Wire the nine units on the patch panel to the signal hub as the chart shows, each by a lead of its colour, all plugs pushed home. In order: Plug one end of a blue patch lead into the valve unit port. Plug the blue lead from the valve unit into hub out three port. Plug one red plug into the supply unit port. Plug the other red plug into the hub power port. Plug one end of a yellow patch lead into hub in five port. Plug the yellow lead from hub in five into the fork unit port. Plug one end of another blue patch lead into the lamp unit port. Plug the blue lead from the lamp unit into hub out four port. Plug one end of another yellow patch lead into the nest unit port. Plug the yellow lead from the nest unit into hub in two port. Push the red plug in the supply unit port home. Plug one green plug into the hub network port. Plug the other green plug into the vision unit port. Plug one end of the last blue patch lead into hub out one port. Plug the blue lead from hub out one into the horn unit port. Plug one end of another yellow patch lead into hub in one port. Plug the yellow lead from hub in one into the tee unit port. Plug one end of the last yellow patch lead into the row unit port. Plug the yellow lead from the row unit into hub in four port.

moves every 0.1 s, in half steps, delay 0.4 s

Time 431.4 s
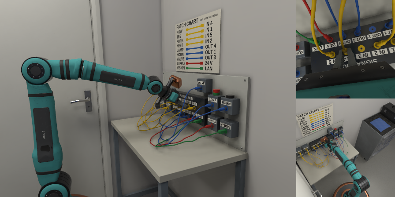C510 R551564537575558530463499593013

hold
hold
R506498502
R500498502
R496498500
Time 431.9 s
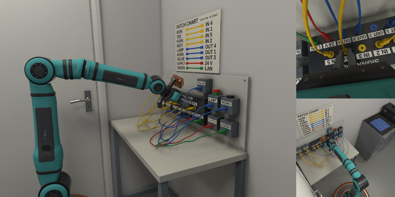C510 R553564537575559530463500593013

R494496500
R492496498
hold
hold
R494496500
hold
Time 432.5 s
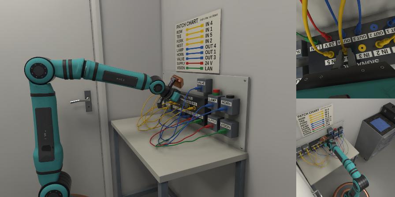C510 R553564537575558530463500593013

hold
R494496500500500500514
R494496500500500500509
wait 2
R496496498
R486474495
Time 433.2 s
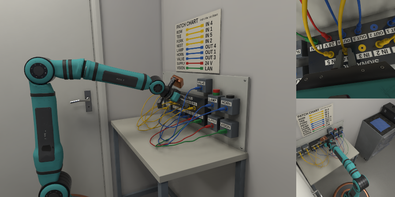C510 R553564537575558530463500593026

R471450489
R443426479
R415412468
R392410459
R378414454
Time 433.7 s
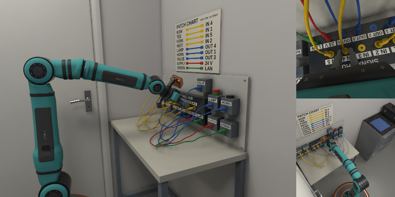C510 R552563537575558530463500593022

R372418452
R372420452
R372418452
R372414452500500500538
R372412452
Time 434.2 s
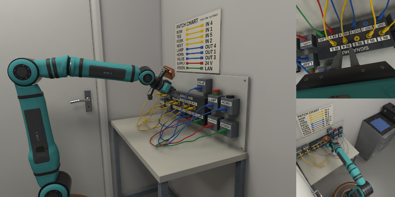C510 R535547530576558530463500593022

R376412454
R388420458
R406430463498500500500
R427446472
R449462481
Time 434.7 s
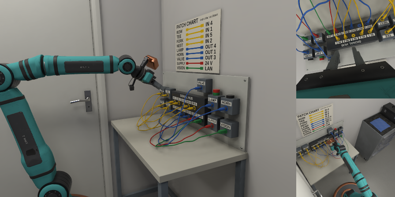C510 R512532521576558530463499593060

R467476488500500500500
R480484493
hold
hold
R498498498
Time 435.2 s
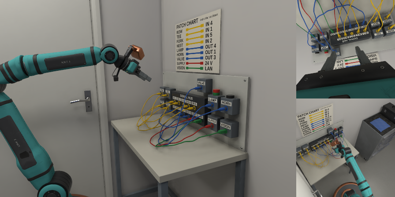C510 R497521515576558530463500593060

hold
hold
hold
hold
hold
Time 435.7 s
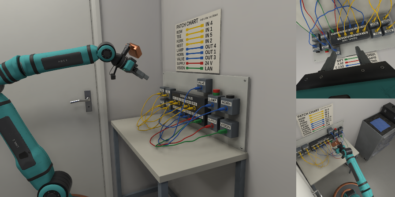C510 R495520515576558530463500593060

hold
hold
hold
hold
hold
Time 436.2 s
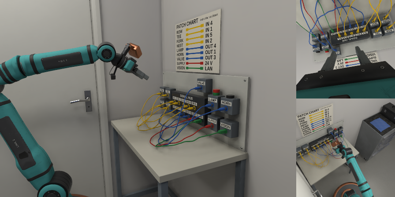C510 R495520515576558530463500593060

done
